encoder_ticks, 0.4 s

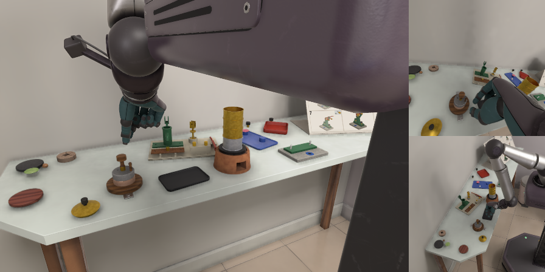R joints -25 64 19 131 46 -68 26, 374 177 165, 25 26 -93, 85 -53 8, 1, tips 15 34 125, 16 57 125, 7 44 71, -10 41 63, -21 39 57. Torso joints 880. Base. Camera -145 239 352, 85 -39 -36, -42 -91 0
1765,2776,2268,3543,2575,1277,2346,1,15,34,125,16,57,125,7,44,71,-10,41,63,-21,39,57,880,0,0,2048

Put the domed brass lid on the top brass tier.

1693,2992,2312,3382,2564,1149,2535,1,15,34,125,16,57,125,7,43,71,-10,41,63,-21,39,57,880,0,0,2048
